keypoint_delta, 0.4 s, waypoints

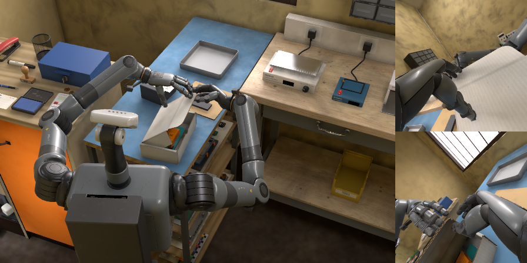R -38 1246 1490, -99 10 -14, -14 1 99, 23, tips 22 27 123, 25 67 125, 6 67 125, -14 68 121. L -101 1229 1453, 50 85 -17, -85 52 11, 96, tips 17 13 122, 29 -106 123, 6 -103 125, -18 -107 121. Base. Camera 2282, -1 69 72, 100 2 0

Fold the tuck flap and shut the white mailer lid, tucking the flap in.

R542459481549587457523577459t495500500i500500500m500500500r500501499 L460522516540491482520461494t500500500i500501500m500499500r500500500 B500500500
